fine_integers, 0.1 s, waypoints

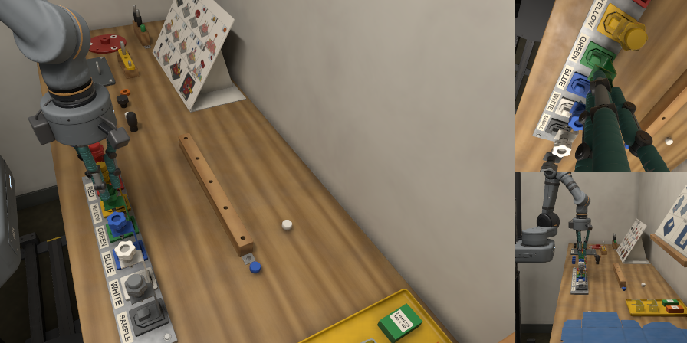R 312 39 146, 1 0 -100, 33 94 0, 21. Base. Camera 318 -529 672, 36 63 -69, 89 -46 4
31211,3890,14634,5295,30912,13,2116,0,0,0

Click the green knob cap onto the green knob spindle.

31211,3890,14434,5294,30919,14,40,-9,17,7
